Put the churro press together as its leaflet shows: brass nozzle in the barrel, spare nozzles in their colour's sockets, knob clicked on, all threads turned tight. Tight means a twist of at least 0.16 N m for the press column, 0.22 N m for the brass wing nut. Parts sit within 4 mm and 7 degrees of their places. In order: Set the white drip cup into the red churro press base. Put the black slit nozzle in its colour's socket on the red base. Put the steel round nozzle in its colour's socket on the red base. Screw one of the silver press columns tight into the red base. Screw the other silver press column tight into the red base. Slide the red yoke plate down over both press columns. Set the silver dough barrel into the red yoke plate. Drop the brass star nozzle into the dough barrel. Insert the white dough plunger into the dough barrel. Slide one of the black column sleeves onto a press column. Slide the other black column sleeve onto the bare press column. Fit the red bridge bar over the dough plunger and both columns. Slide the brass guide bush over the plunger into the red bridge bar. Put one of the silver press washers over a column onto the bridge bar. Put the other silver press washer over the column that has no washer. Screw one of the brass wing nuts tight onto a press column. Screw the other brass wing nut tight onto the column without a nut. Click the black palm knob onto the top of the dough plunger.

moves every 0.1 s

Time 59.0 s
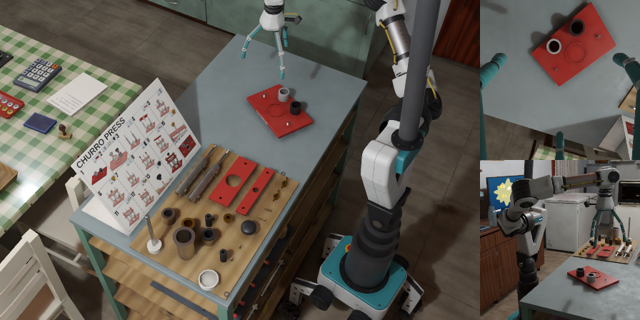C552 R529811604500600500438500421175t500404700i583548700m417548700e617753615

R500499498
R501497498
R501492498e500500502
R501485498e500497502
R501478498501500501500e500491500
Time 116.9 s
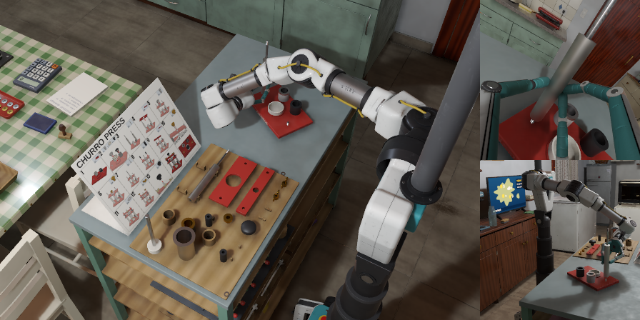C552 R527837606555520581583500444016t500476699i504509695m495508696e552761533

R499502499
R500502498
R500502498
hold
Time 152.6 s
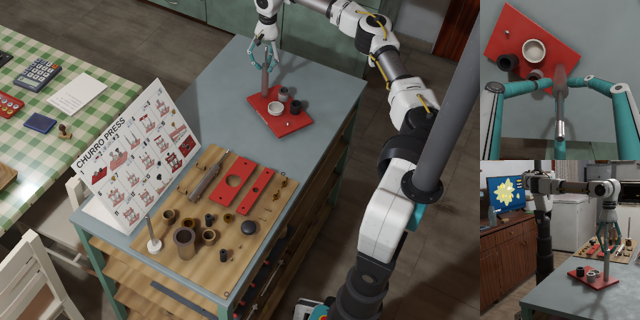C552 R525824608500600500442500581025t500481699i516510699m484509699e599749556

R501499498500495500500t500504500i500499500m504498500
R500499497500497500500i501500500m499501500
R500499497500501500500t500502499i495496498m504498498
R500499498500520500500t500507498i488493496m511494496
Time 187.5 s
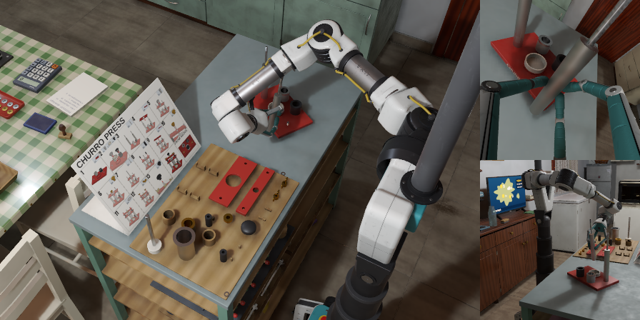C552 R535835560548552570583499444017t500474699i506506697m490505697e565744543

R539499533520500488500t500528491i497482496
R534503528517500490500
R526509520513500493500
R516510512508500495500
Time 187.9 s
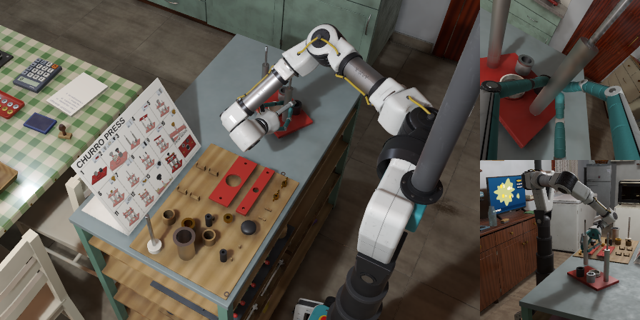C552 R546835570553534578583500444018t500474699i506506697m490506697e565748544

hold
R503502501
hold
hold
hold
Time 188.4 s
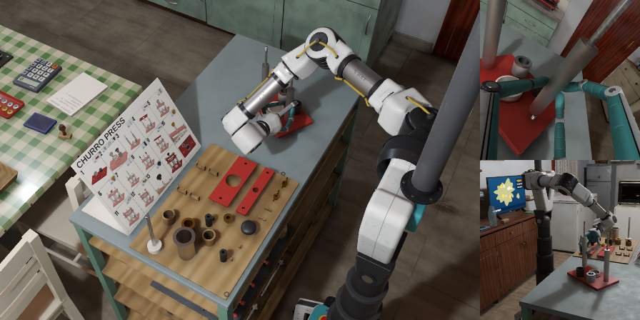C552 R547837571553531579583499444018t500474699i506506697m490506697e564750543

R500498498497501500500
R500497498495502501500
R500497499493503501500
R501498499494503500500
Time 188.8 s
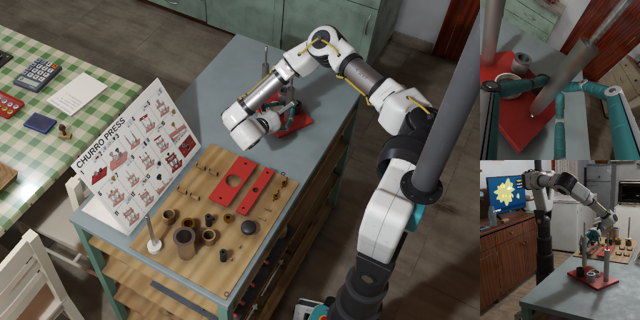C552 R547837571555535576582497443018t500474699i506506697m490506697e565749544

R501501499496502500500
R501503498498501500500
R501503498
hold
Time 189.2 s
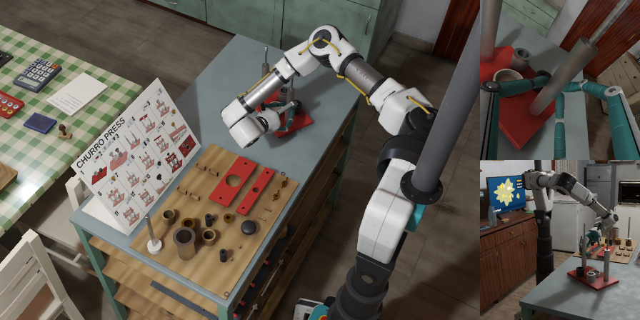C552 R548838571556537574581495442018t500474699i506506697m490506697e566749544

hold
R500498498
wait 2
R500499499
R501501499
R501503499
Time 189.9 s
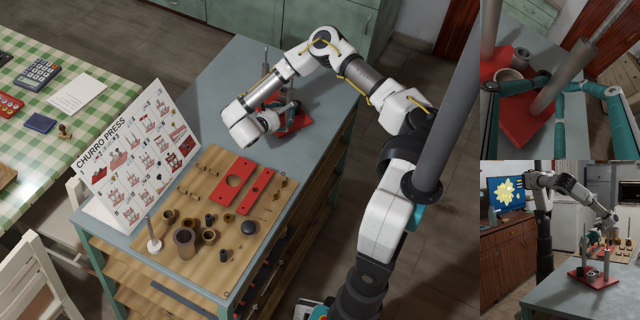C552 R548839571556538574581495442018t500474699i506506697m490506697e566750544

R501504499
hold
hold
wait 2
R500501498
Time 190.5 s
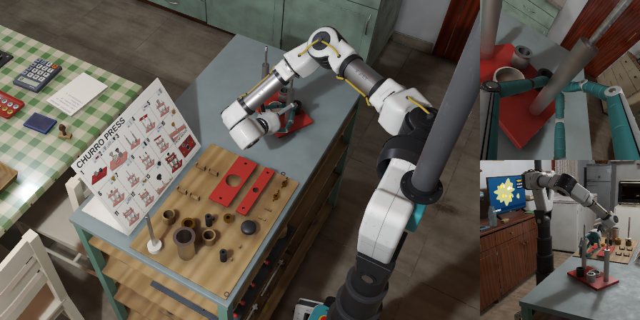C552 R548840571556537574581495442018t500474699i506506697m490506697e566751544

R500503498
hold
hold
hold
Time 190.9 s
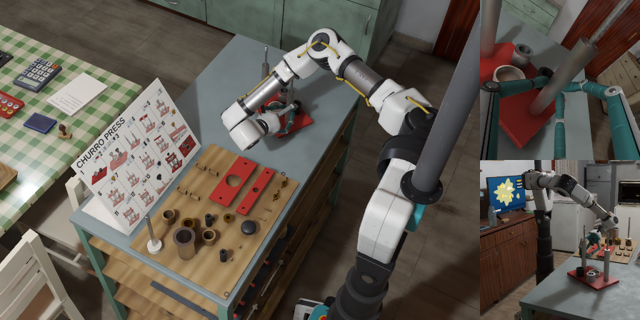C552 R548841571556537574581495442018t500474699i506506697m490506697e566752544

R500499498t500521494i495492497m504492498
Rt500507498i499495499m501496499
Rt500499500i501500500m499500500
Rt500498500i502500500m498500500
Rt500499500i502500500m497500500
Rt500499500i503500500m497500500
Rt500495500i508503501m492503501
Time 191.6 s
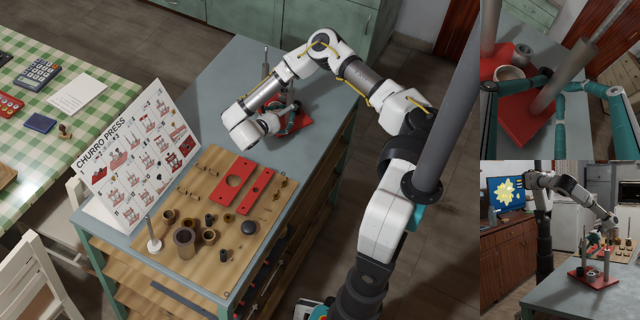C552 R548841571556537574581495442023t500471699i508508698m488508697e565752544

Rt500491500i520508501m485508502
Rt500494500
Rt500499500i510504501m493504501
R500498499499500500500t500503500
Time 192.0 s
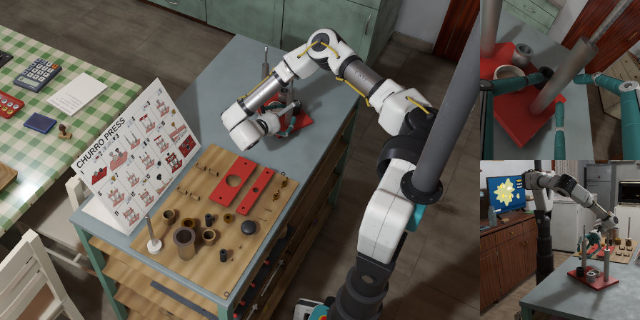C552 R548841571556537574581495442052t500464699i527516699m473515699e565752544

R499494499494500504500t500504500
R497489500488500509500t500503500
R498484501484501512500t500502500m500501501
R499482501482501514500
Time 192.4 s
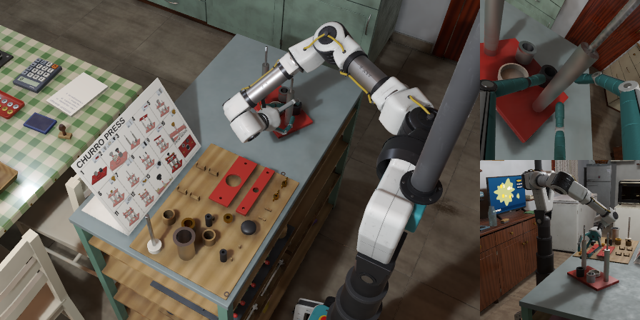C552 R547840571553549570581495442050t500468700i527516699m473515699e572747547

R501481502482500514500
R501481503481500514500
R502481503481500514500
R502482503481500514500
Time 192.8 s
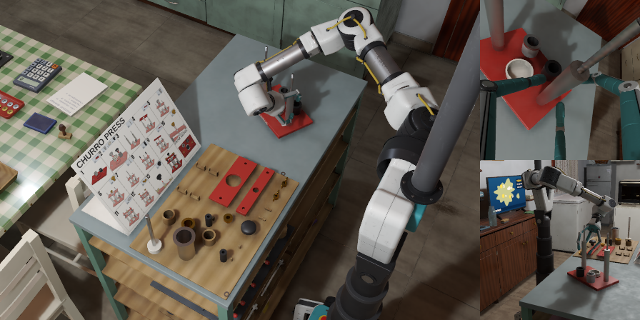C552 R546836571543570557582496443050t500468700i527516699m473516700e588740553

R502482503482500514500e555490511
R502482503482500514500t500503500i498499500m503498500e552492508
R502483503482500514500t500505500i496498500m505497500
R502483504481500514500t500505500i496498500m505497500
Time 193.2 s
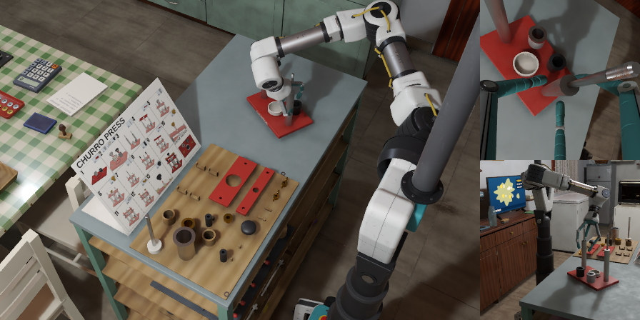C552 R546832572531586541582497444044t500472699i525515699m476514700e605737556

R502484504481500514500t500504500i496498500
R503484504481500514500t500505499i494496499m507496498
R503484504482500514500t500501500i499499500m500499500
R503484504482500514500
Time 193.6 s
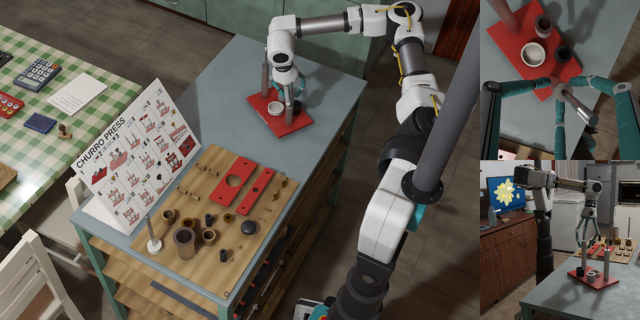C552 R546828572516596521583498444032t500477699i520511699m482511699e621739557

R504485504482500514500
R504486504482500514500m499501500
R503490502487500510500
hold
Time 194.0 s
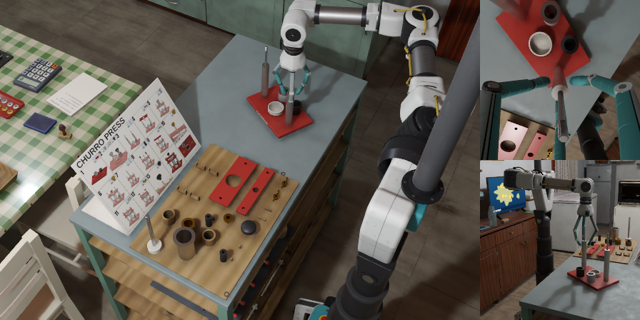C552 R546824573502600502583500444036t500476699i521512699m479512700e632742556

hold
hold
hold
hold
hold
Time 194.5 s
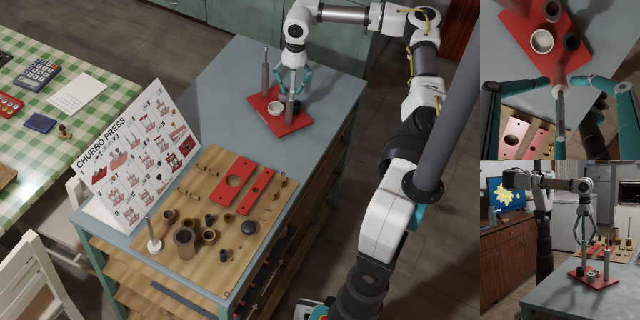C552 R546823572500600500583500444036t500476699i521512699m479512700e633742556

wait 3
R501499498
R501499497500497500500
R501499497500480500500
R500499498500459500500
R500499498500444500500e500501500
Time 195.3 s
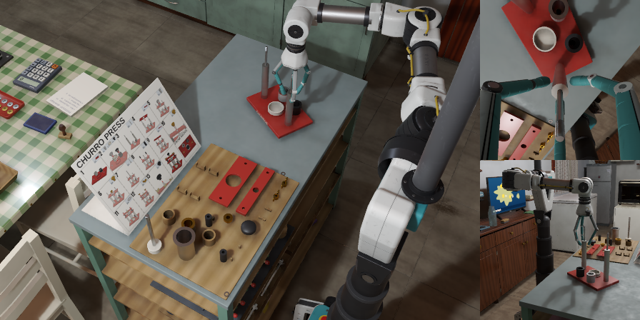C552 R546823572500600500591500460036t500476699i521512699m479512700e633742556

R500499499500437500500
R500498498500435500500
R500498498500437501500t500503500i498499500m503499500
R501498498500455501500t500505500i496498500m505497500
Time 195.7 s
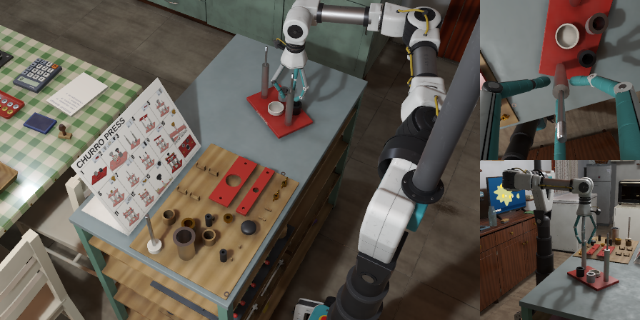C552 R546824572500600500596500529035t500476699i521512699m479512700e633743556

Rt500505500i496498500
R501498499500492500500t500505500i496498500m504497500
R500499498500499500500t500505500i496498500m504497500
R500499498500502500500t500505500i496498500m504497500
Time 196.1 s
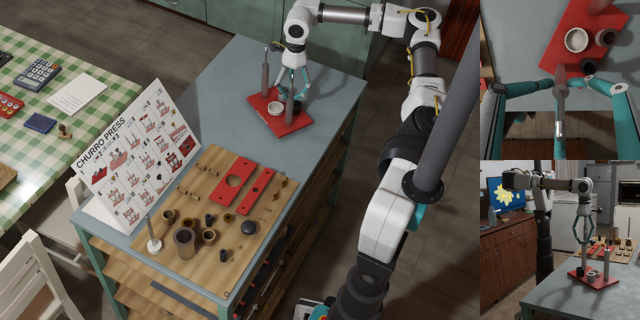C552 R546823572500600500588500548024t500483700i517510700m485509700e633743556

R500499498500503500500t500502499i497498499m503498499e499498500
Rt500506497i491494496m509495496e499498500
R500499499501506500500t500511496i485491494m515492494
R500499498501524500500t500512496i484491494m516491494
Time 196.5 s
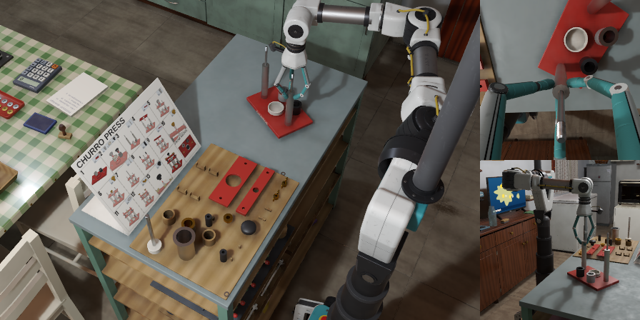C552 R546824572500600500589500545021t500484699i516509699m486508699e633742556

R500498498500546500500
R501498499500562500500
R501498499500569500500i483492494e499500500
R501498498500571500500m514491494
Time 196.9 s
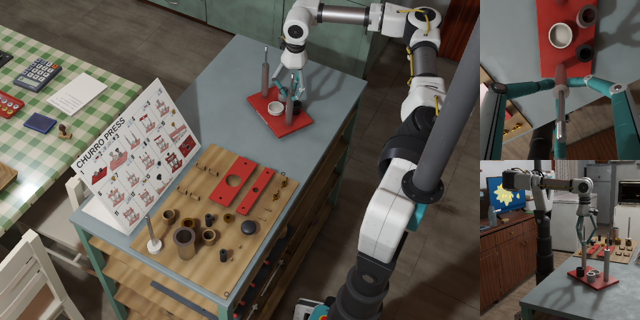C552 R546824572500600500599500490020t500484699i516508699m486508699e633743556

R501498498500572500500
R501499498500573500500e500500500
R501498498500573500500
R501498498500573500500
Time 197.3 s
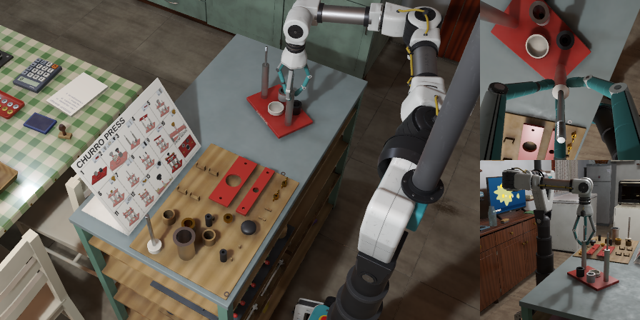C552 R545824572500600500561500421020t500484699i516508699m486508699e633742556

R501498497500572500500i483494494e499499500
R501498497500572500500
R501498497500572500500
R501498497500573500500
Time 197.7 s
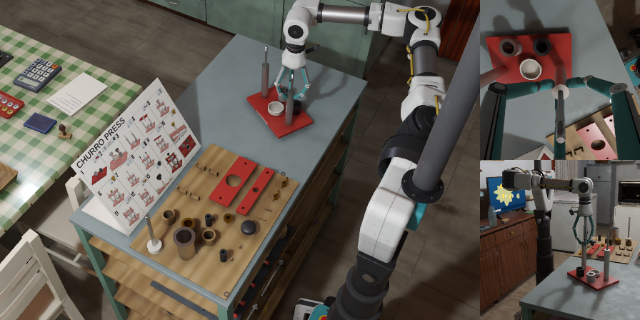C552 R545824573500600500485500401020t500484699i516508699m486507699e633742556

R501498497499573500500e499500500
R501498497499573500500
R500498496499572500500
R500498496500572500500
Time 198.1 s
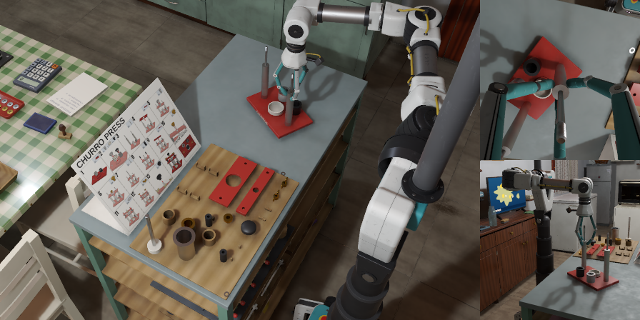C552 R546824573500600500418500443020t500484699i515509699m485507699e633742556

R500498496500568500500e499500500
R500498496500550500500e499499500
Ri485493495m517492494e499499500
R499498497500511500500
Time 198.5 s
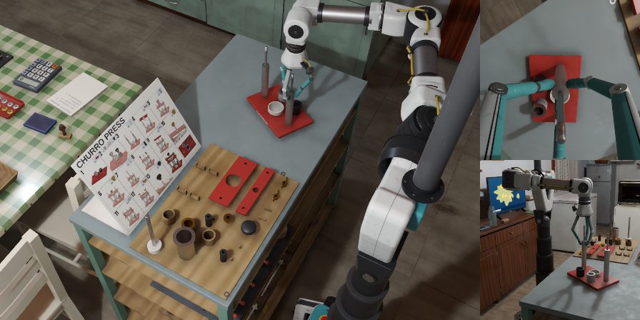C552 R546824573500600500400500501020t500484699i515509699m485507699e633742556

hold
hold
hold
Rt500506498i493496497m509496497
R500498497500498500500t500501500i500500501m500500501
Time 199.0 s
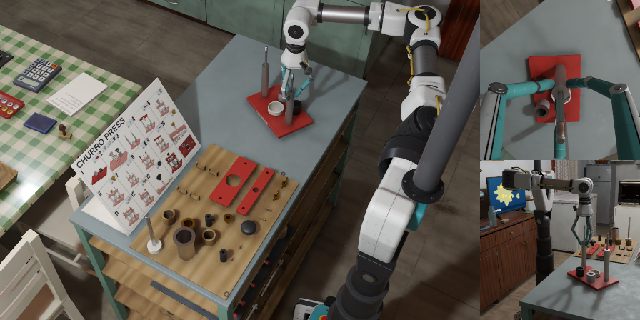C552 R546824573500600500400500504021t500483699i515509699m485508699e633741556

R500498497500497500500t500499500i501501500m499500500
R500498497500493500500t500499500i501501500m499501500
R500499497500475500500t500498499i502501499m499501499
R500499498500454500500t500498500i503502500m499502500
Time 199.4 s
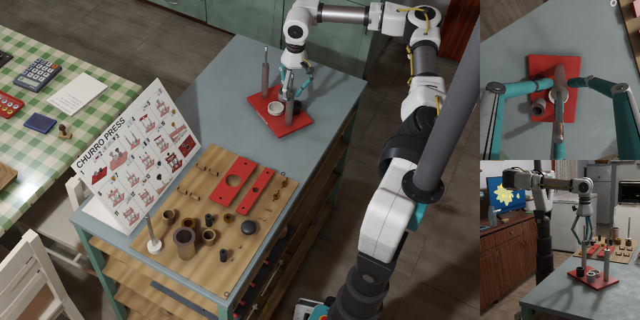C552 R546824572500600500401500489027t500481699i517510699m482509700e633742556

R500499498500437500500t500498500i501501500m499502499
R500498499500430500500m499501500e501501500
R501498499500428500500t500499500i501500500m499501500
R501498499500427500500t500499500m499501500
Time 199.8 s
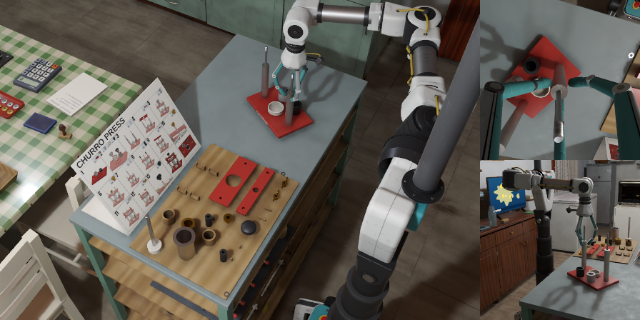C552 R546824572500600500436500423030t500479699i518511699m481510699e633742556

R501499498500427500500t500499500
R500499498500427500500t500499500e500501500
R500499498500427500500
R500498498500427500500i501500501
